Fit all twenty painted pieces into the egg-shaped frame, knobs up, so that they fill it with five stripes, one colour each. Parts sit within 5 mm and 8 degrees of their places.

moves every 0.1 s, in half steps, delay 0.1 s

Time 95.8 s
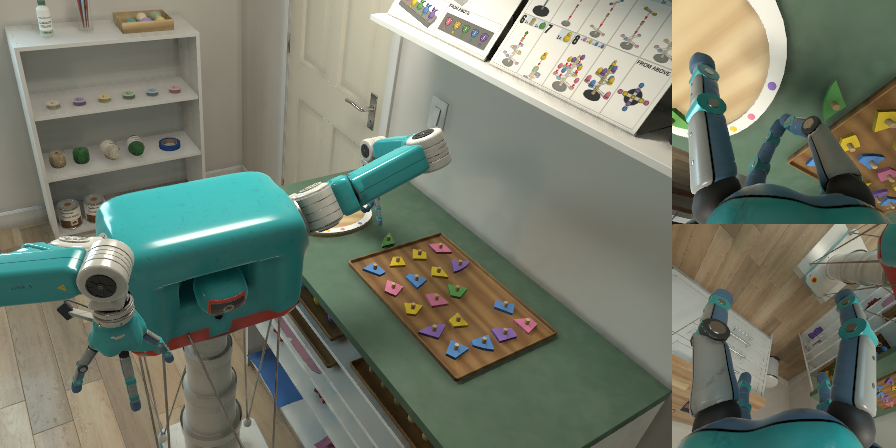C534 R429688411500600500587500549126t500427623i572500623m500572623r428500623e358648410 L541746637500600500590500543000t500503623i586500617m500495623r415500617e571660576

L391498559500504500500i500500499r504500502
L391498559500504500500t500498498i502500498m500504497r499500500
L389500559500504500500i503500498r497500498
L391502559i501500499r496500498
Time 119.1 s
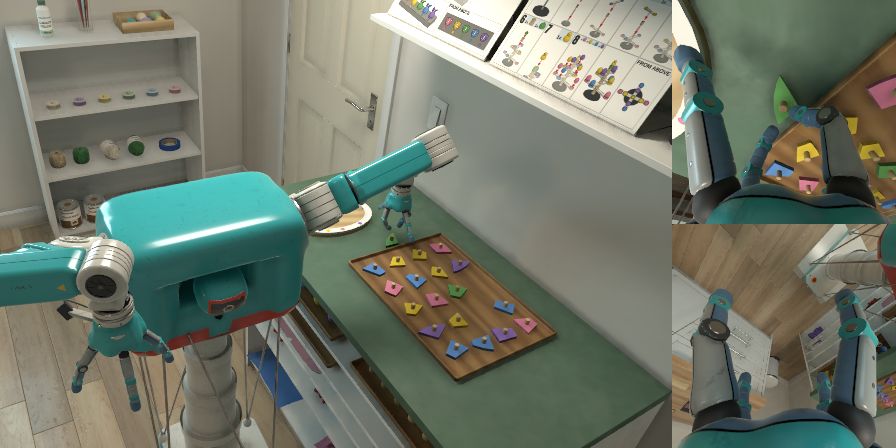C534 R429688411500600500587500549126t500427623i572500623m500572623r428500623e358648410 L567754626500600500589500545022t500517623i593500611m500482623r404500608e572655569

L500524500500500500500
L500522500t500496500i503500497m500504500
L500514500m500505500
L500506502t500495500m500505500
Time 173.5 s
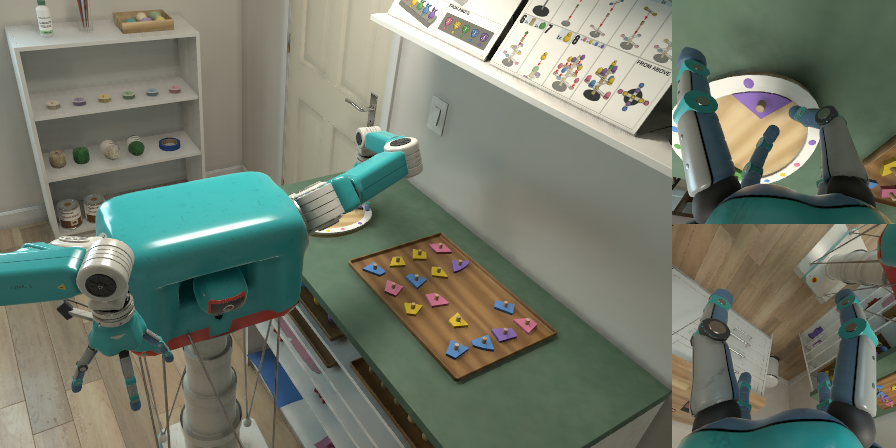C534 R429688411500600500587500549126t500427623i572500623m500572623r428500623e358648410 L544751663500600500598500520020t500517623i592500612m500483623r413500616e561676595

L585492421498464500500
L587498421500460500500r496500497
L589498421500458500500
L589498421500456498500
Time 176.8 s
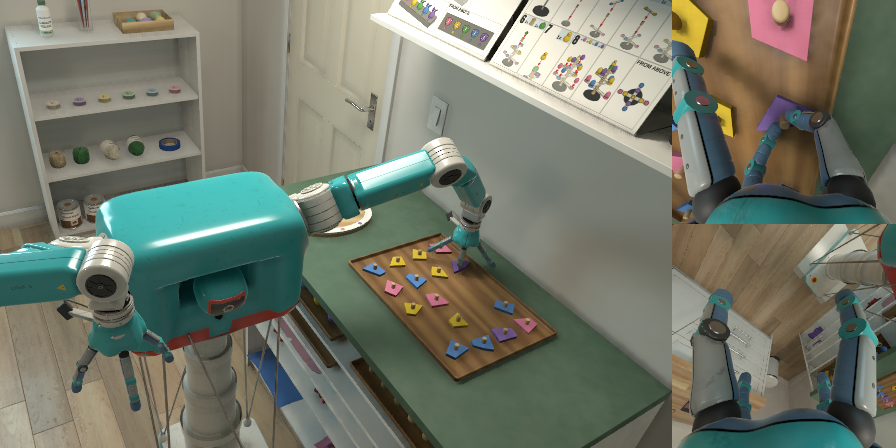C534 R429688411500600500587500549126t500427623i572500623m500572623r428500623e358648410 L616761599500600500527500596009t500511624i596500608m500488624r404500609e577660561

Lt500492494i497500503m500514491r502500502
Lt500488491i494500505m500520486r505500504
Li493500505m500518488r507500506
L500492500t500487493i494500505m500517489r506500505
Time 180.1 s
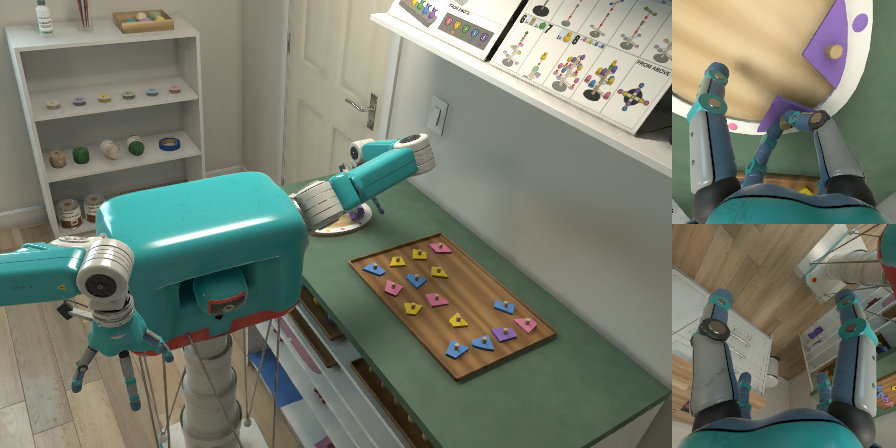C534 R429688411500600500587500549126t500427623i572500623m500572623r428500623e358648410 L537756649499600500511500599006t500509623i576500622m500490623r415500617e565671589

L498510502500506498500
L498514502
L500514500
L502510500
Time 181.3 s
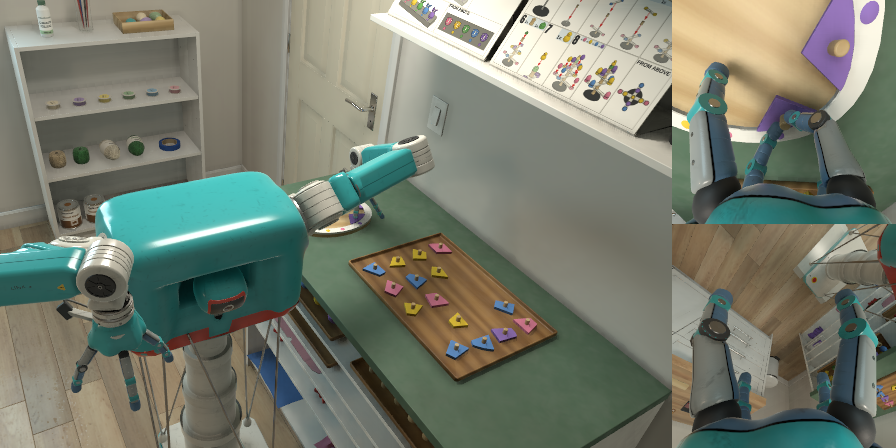C534 R429688411500600500587500549126t500427623i572500623m500572623r428500623e358648410 L538760648500600500513500599006t500509623i576500622m500490623r415500617e565672590

Lt500494497m500509495
Lt500501500m500501500
Lt500502500m500499500
Lt500503500m500497500
Lt500503500m500496500
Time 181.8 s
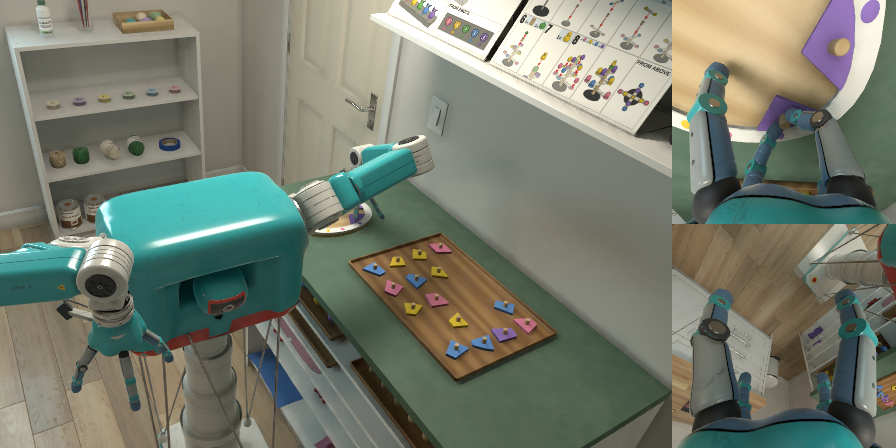C534 R429688411500600500587500549126t500427623i572500623m500572623r428500623e358648410 L538760648500600500514500599010t500512623i576500622m500489623r415500617e565672590

hold
Li503500499r499500499
L498498502i511500494r494500496
L500490500t500503500i513500492m500497500
L503476495i511500493r492500494
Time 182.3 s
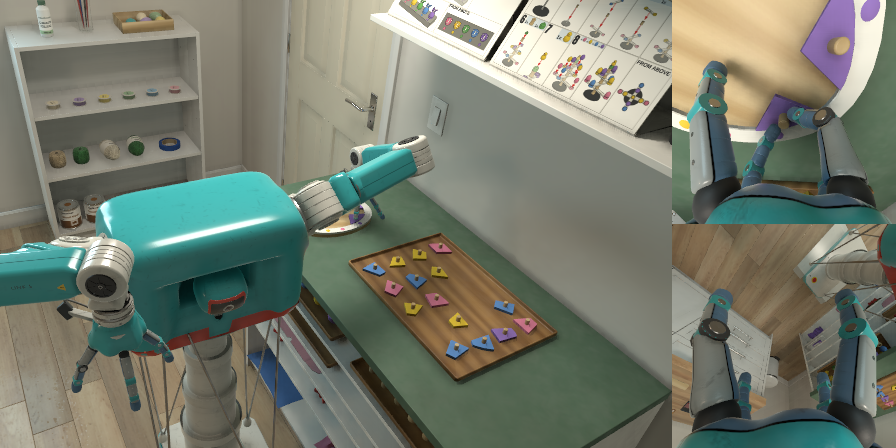C534 R429688411500600500587500549126t500427623i572500623m500572623r428500623e358648410 L538760648500600500514500599016t500514623i579500621m500485623r414500617e565673590

L513462481500498500500i511500492r493500495
L526456465500496500500i508500494
L543460445500492500500i507500495r497500497
L556468429500488500500r497500497
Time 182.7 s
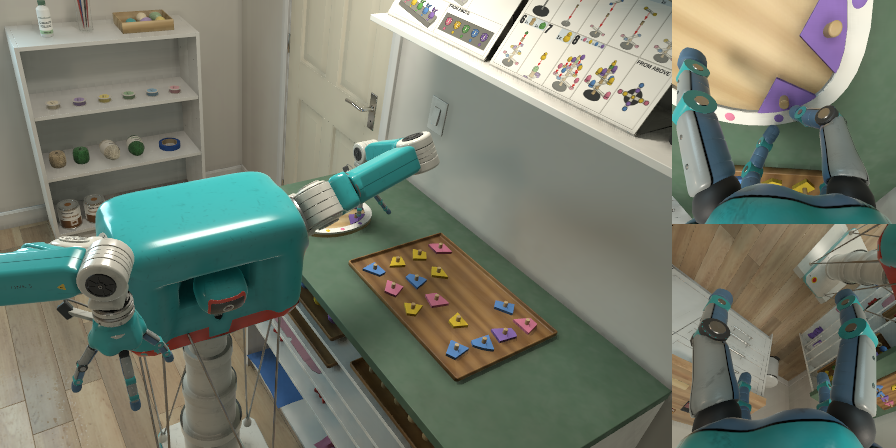C534 R429688411500600500587500549126t500427623i572500623m500572623r428500623e358648410 L541754645500600500512500599021t500517623i592500612m500483623r406500611e567667585

L568478414500484500500
L574488407498482500500r498500498
L578496402498480500500
L578498402500478500500
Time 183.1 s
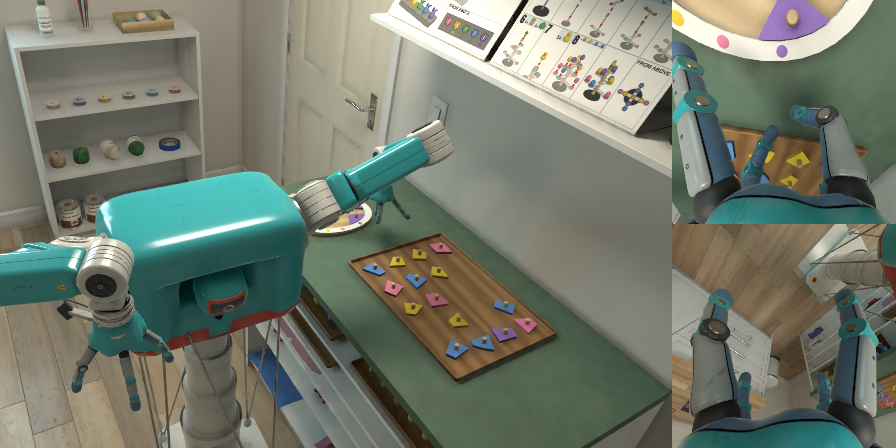C534 R429688411500600500587500549126t500427623i572500623m500572623r428500623e358648410 L555749627500600500501500600021t500517623i596500609m500483623r406500611e570652571

L578498402500478500500r498500498
L576498403500476500500
L578498404498476498500r498500498
L578498404498474498500
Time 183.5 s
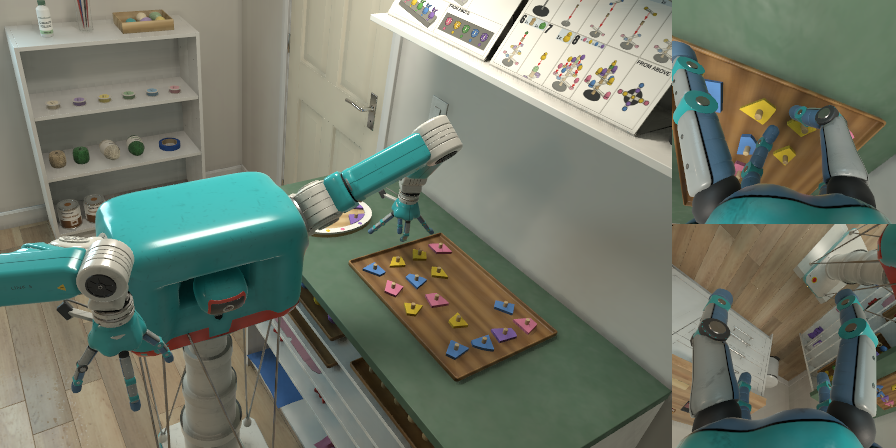C534 R429688411500600500587500549126t500427623i572500623m500572623r428500623e358648410 L572749606500600501484499599021t500517623i596500609m500483623r408500612e570643555

L578498402500474500500r498500498
L578498402500474500500r498500498
L578498402498474498500r498500498
L578500402498474498500
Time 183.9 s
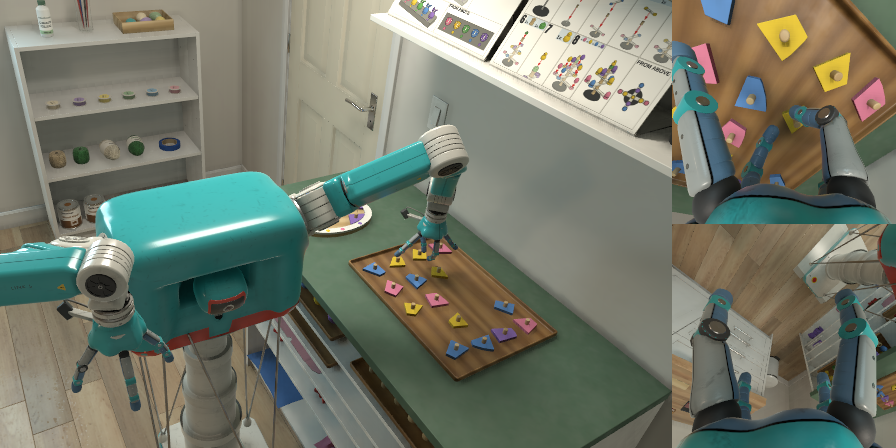C534 R429688411500600500587500549126t500427623i572500623m500572623r428500623e358648410 L589749585500600501466499594021t500517623i596500609m500483623r409500613e571642538

L578500402500474498500
L578498402500476500500r496500497
L576498403498476500500e498532433
L578498402498476498500
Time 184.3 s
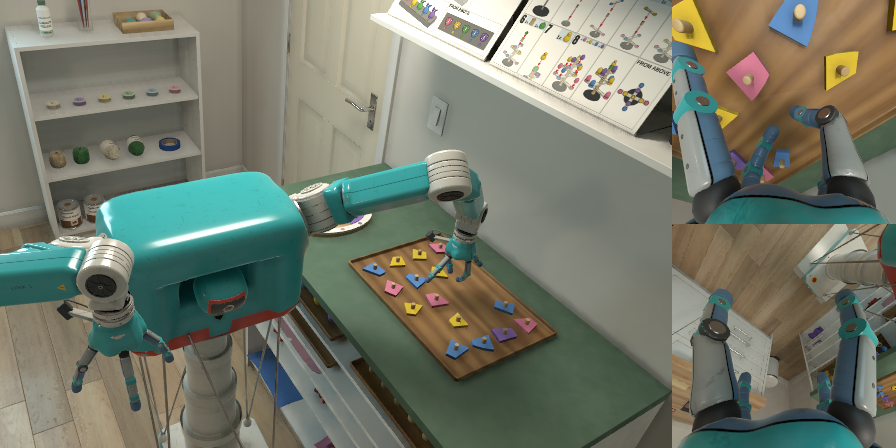C534 R429688411500600500587500549126t500427623i572500623m500572623r428500623e358648410 L606749564500600501449499586021t500517623i596500609m500483623r410500614e572648520

L578500402498478498500r497500497
L578502402498480498500r497500497
L571508410498484498500r497500497
L560514426500488500500r498500498e506560468
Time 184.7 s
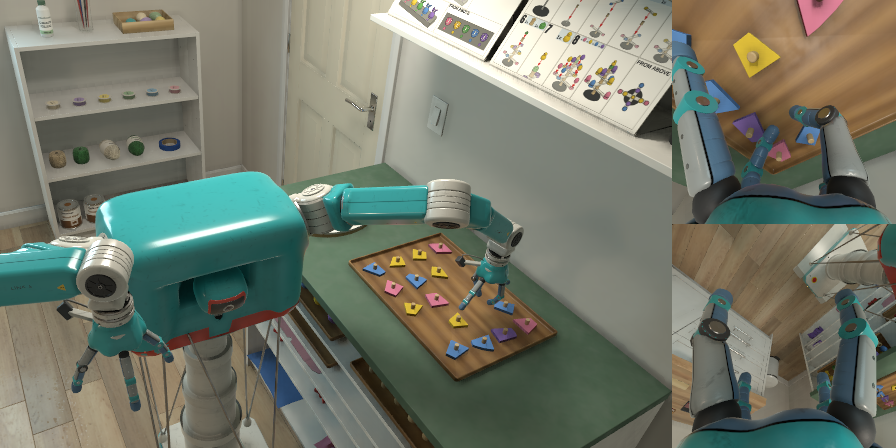C534 R429688411500600500587500549126t500427623i572500623m500572623r428500623e358648410 L621749545500600500437500578021t500517623i596500609m500483623r407500611e572658508

L545518445500490500500e505562473
L531522460e504560477
L518520476498498498500r496500496e504544487
L508514490e501528492
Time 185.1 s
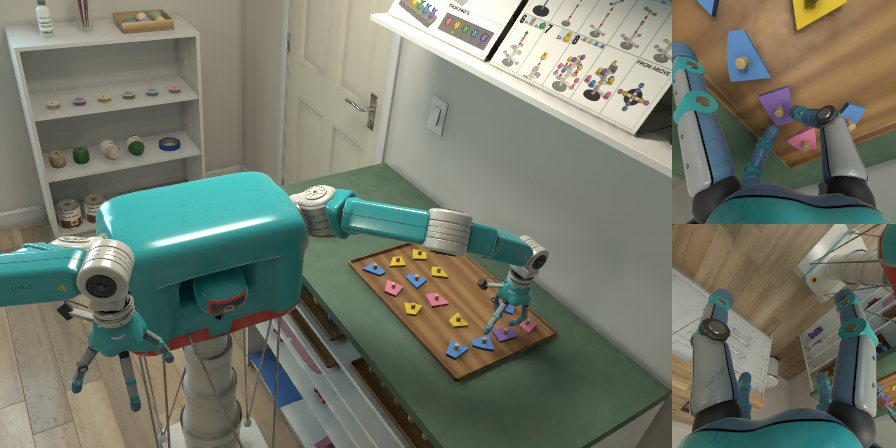C534 R429689411500600500587500549126t500427623i572500623m500572623r428500623e358648410 L633753529499600501431499572021t500517623i596500609m500483623r408500613e573671502

L502508500e501522494
Le499516492
hold
L500498502
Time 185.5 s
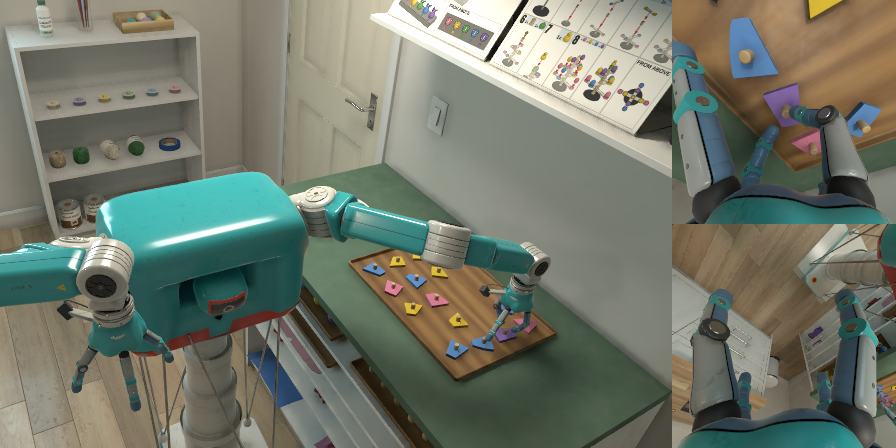C534 R429688411500600500587500549126t500427623i572500623m500572623r428500623e358648410 L635756528500600500431500572021t500517623i596500609m500483623r408500612e573676500

hold
hold
hold
L497504505
L497512507e499522494
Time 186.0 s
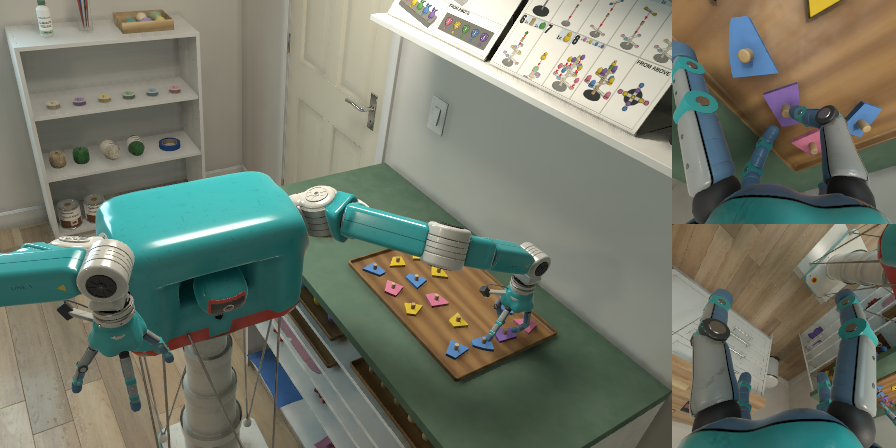C534 R429689411500600500587500549126t500427623i572500623m500572623r428500623e358648410 L635756528500600500431500572021t500517623i596500609m500483623r408500612e573676500

L499518506e499532492
L498520502t500496500m500505500e501528496
L498514500t500495500m500506500e499518496
L498506500t500495500e499514496
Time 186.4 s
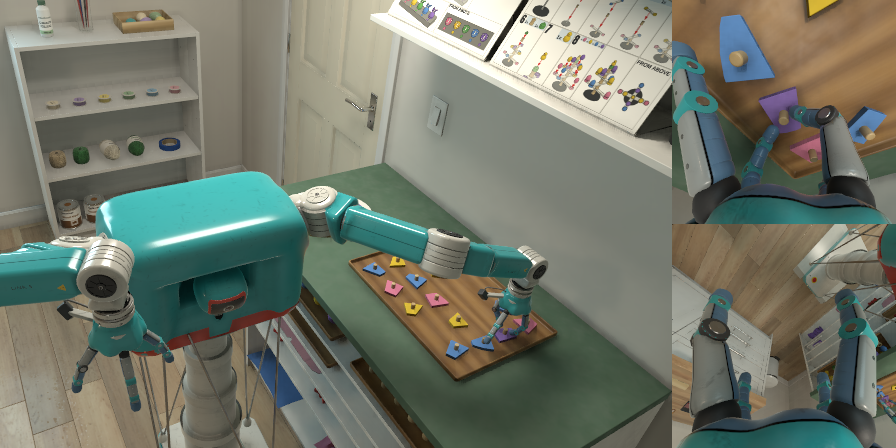C534 R429688411500600500587500549126t500427623i572500623m500572623r428500623e358648410 L634760528500600500431500572020t500517623i596500609m500483624r408500612e573681499

Lt500495500m500506500e502510498
L500498502t500495500m500506500
Lt500495500m500504500
Lt500496497m500508495r496500497
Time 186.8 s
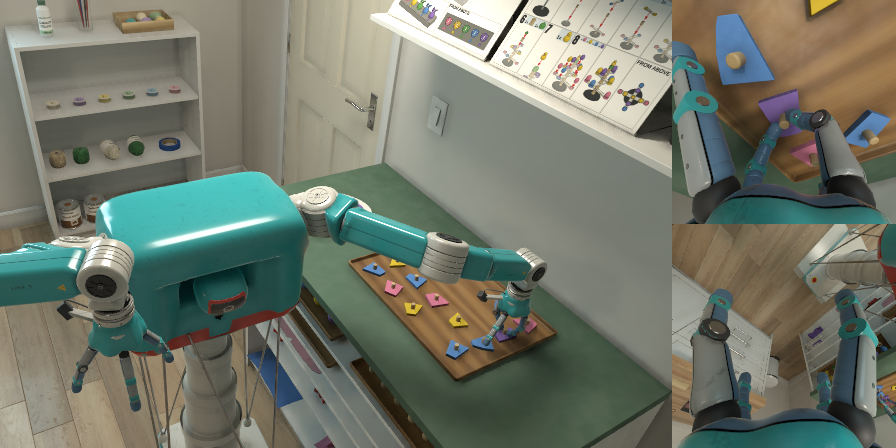C534 R429688411500600500587500549126t500427623i572500623m500572623r428500623e358648410 L634761528500600500431500572009t500511624i596500609m500489624r408500612e573683498

Lt500491494i497500502m500515490r499500499
Lt500488491i494500505m500520486r502500502
Lm500518488r506500504
L498492500t500487492i495500504m500518489r505500504
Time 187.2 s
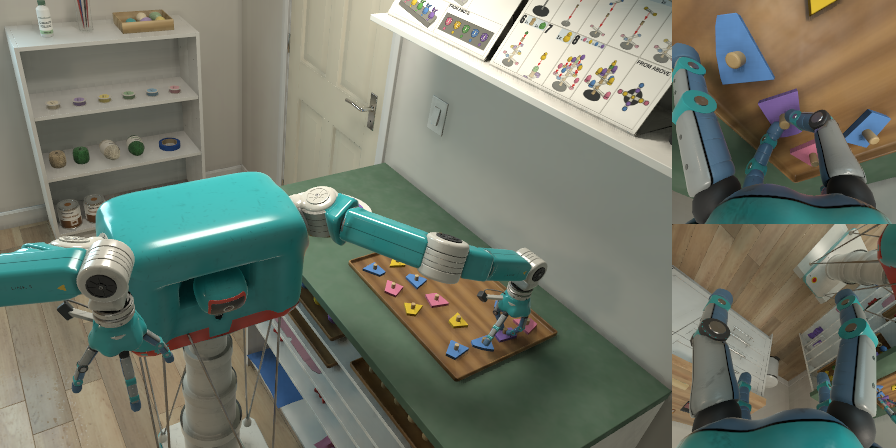C534 R429689411500600500587500549126t500427623i572500623m500572623r428500623e358648410 L635761528500600500431500572007t500511623i593500611m500491623r407500611e573683498

L498486502t500487493i495500504r505500504
L497474505i494500504r506500504
L494464509
L484454523i495500503r503500502
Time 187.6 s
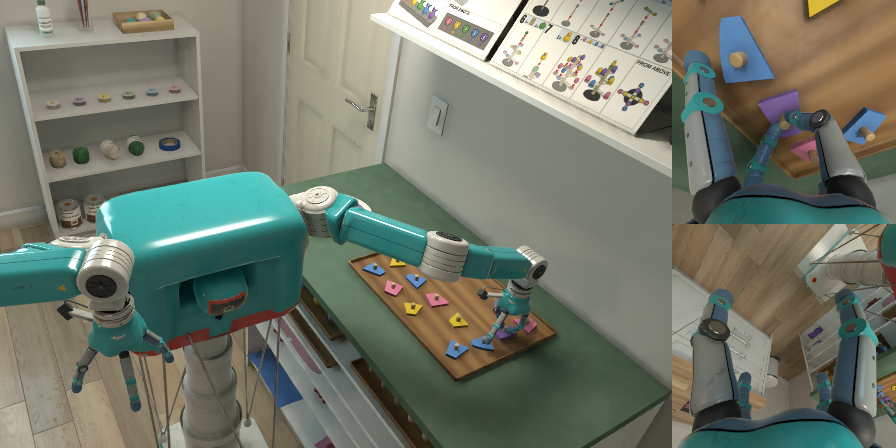C534 R429689411500600500587500549126t500427623i572500623m500572623r428500623e358648410 L634758529500600500431500572006t500510623i588500615m500491623r413500616e573682498

L470448538i495500503r503500502
L454452559500502500500i495500503r504500502
L441460578i495500503r502500501
L432476592502502502500
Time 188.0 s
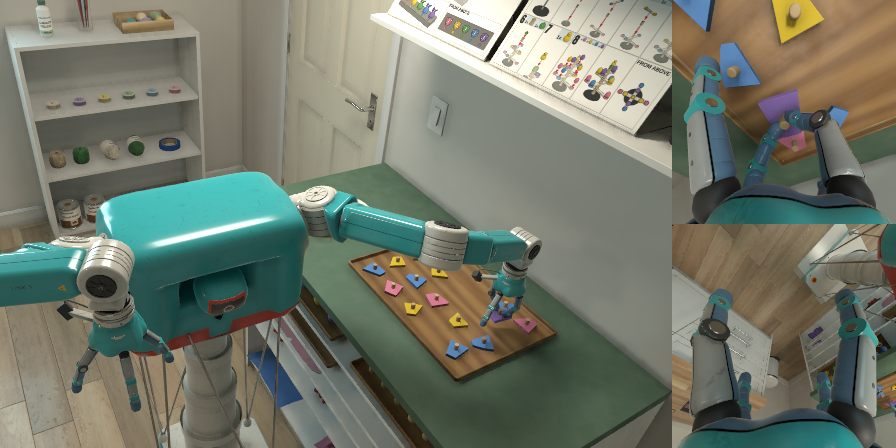C534 R429689411500600500587500549126t500427623i572500623m500572623r428500623e358648410 L628749536500600500431501572006t500510623i582500619m500491623r418500619e571673498

L427488599502504502500r502500501
L425496601e512472534
L425496599500504500500
L425498599500504500500
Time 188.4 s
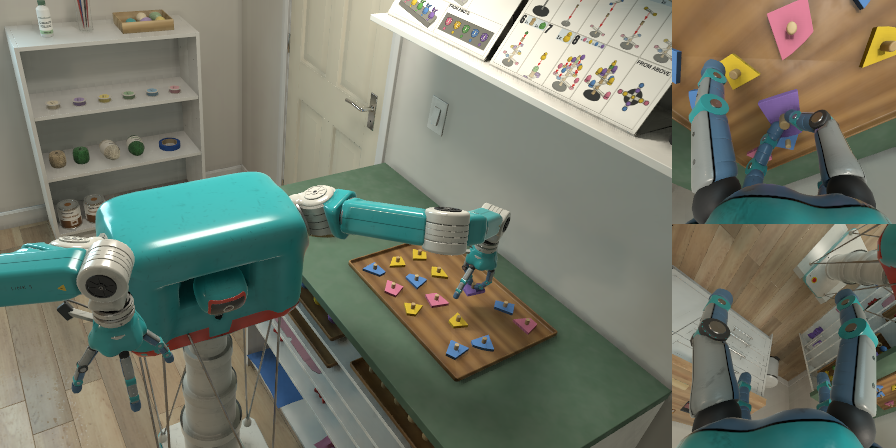C534 R429689411500600500587500549126t500427623i572500623m500572623r428500623e358648410 L615746554500600500433500574006t500510623i579500621m500491623r419500620e572666502

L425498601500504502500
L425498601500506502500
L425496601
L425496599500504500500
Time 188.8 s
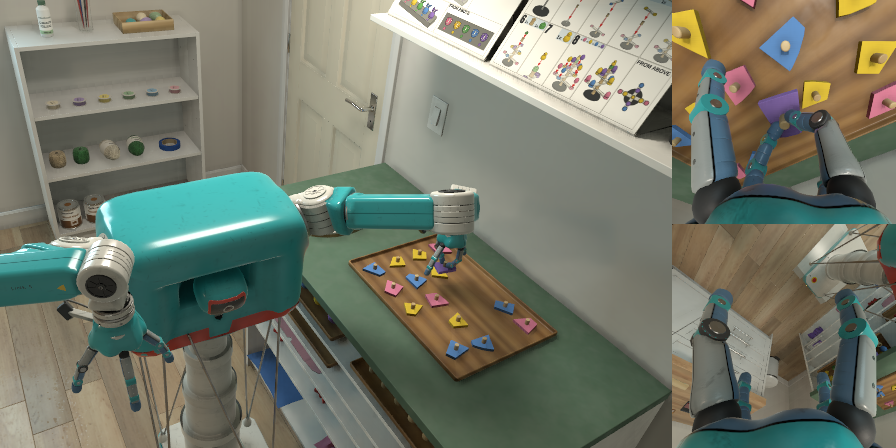C534 R429688411500600500587500549126t500427623i572500623m500572623r428500623e358648410 L596746578500600500435500576006t500510623i579500621m500491623r421500621e577663515

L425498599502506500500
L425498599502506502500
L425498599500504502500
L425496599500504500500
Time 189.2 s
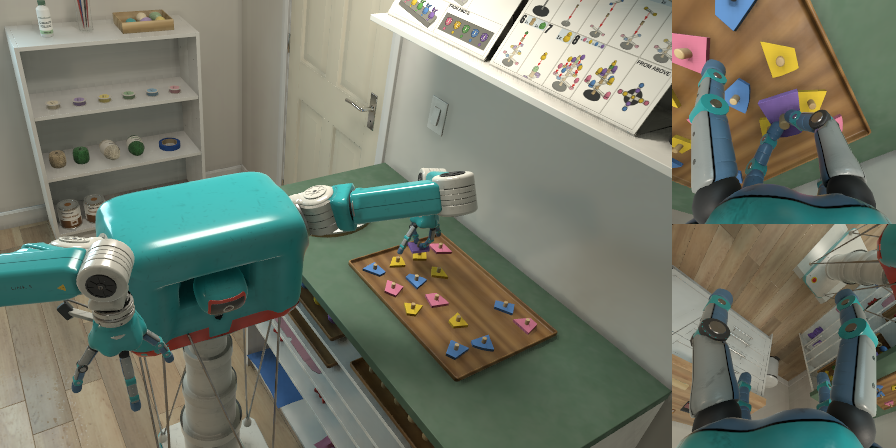C534 R429688411500600500587500549126t500427623i572500623m500572623r428500623e358648410 L580746599500600500438500579006t500510623i579500621m500491623r421500621e581662533

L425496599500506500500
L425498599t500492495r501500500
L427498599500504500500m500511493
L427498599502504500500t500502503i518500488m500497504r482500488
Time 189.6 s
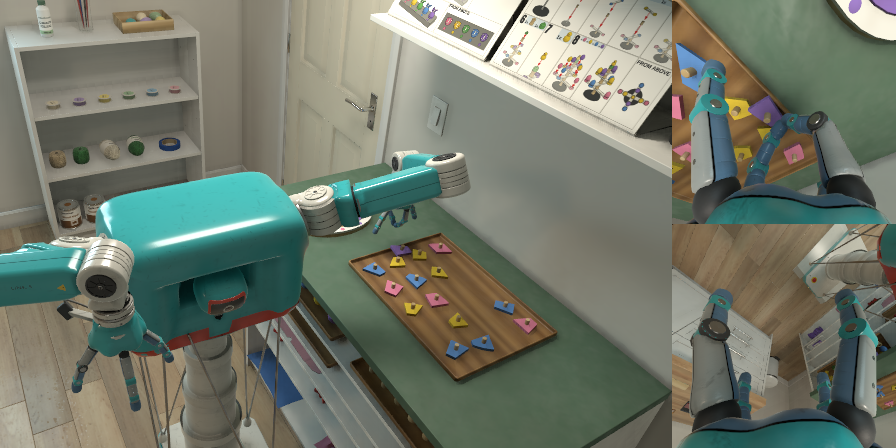C534 R429688411500600500587500549126t500427623i572500623m500572623r428500623e358648410 L564746621500600499441501581000t500505620i579500621m500497620r421500621e580664556

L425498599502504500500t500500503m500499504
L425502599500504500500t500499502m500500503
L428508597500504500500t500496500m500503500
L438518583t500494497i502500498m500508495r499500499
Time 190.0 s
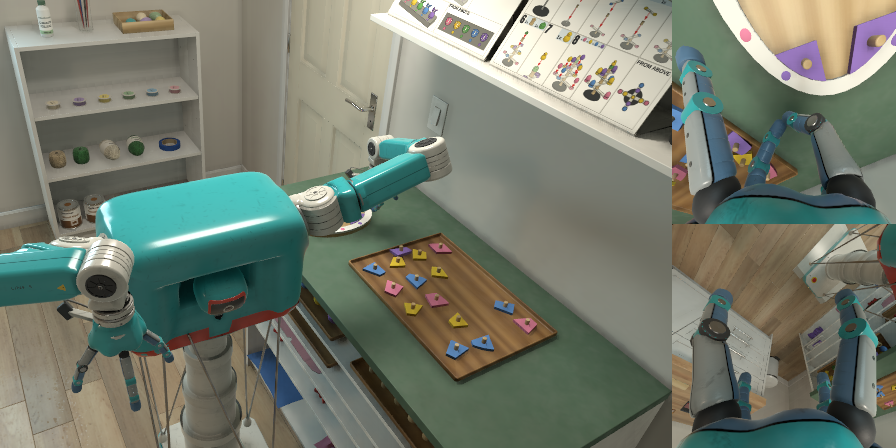C534 R429688411500600500587500549126t500427623i572500623m500572623r428500623e358648410 L548746642500600499443501582000t500507624i593500611m500494624r406500611e571666579

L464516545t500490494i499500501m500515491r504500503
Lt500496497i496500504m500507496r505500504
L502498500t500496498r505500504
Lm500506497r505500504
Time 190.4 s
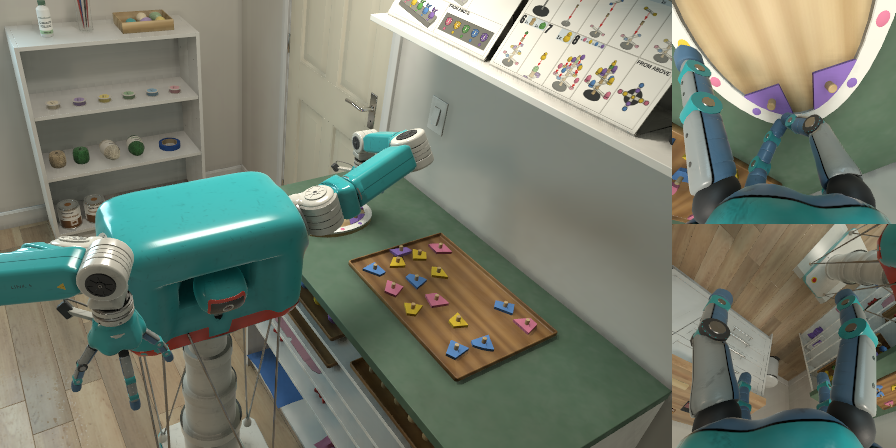C534 R429688411500600500587500549126t500427623i572500623m500572623r428500623e358648410 L539750653500600499444501583000t500505623i592500612m500496623r407500611e564668591

Lt500496498i499500501r505500504
L502498498t500497498m500505497
L510498488t500501499i501500499m500500499r500500499
L520496474t500508500i504500496m500492500r494500495
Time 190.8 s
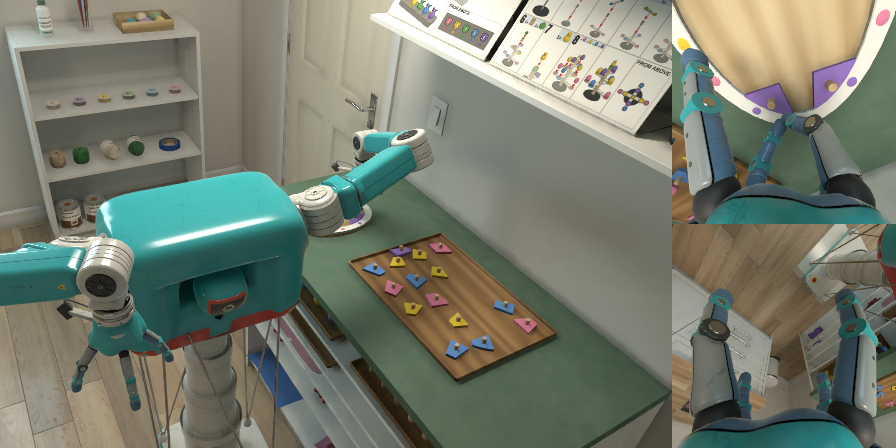C534 R429688411500600500587500549126t500427623i572500623m500572623r428500623e358648410 L539749653500600500444500583000t500505623i590500614m500496623r412500615e564668590

L532496462t500512500i503500497m500487500r491500493
L538498450m500487500r493500495
L547498436i504500497r496500496
L556496429m500496500r499500499
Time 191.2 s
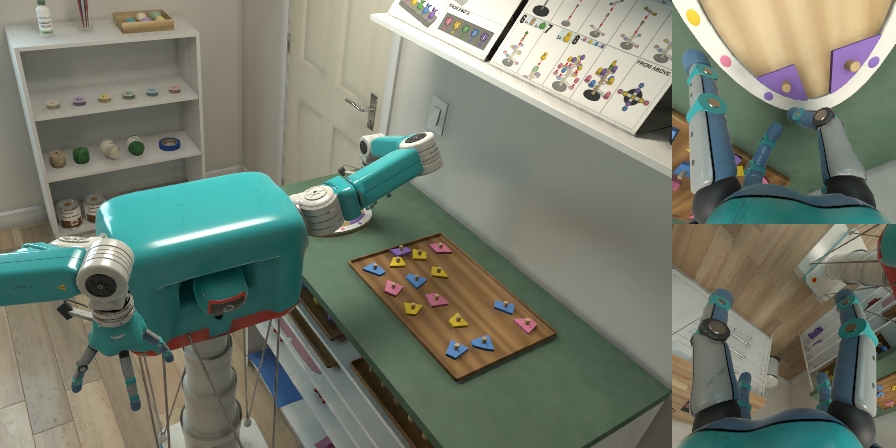C534 R429688411500600500587500549126t500427623i572500623m500572623r428500623e358648410 L545749645500600500444500583016t500516623i590500614m500487623r405500610e569667583

L558498426r499500499
L557500424i503500497
L557498424t500499500i503500497
L556498429i503500497
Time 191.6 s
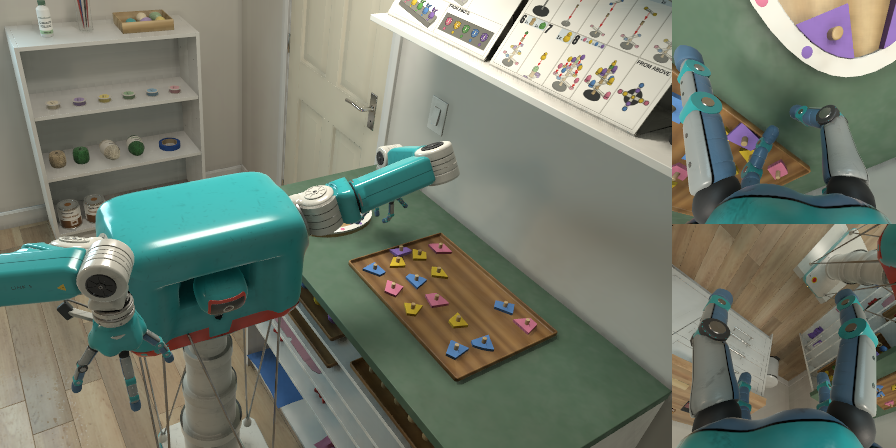C534 R429688411500600500587500549126t500427623i572500623m500572623r428500623e358648410 L558749629500600500444500583022t500518623i593500611m500483623r404500608e577664567

L551498434i502500498
L544498441
L536498455
L527500469i502500498
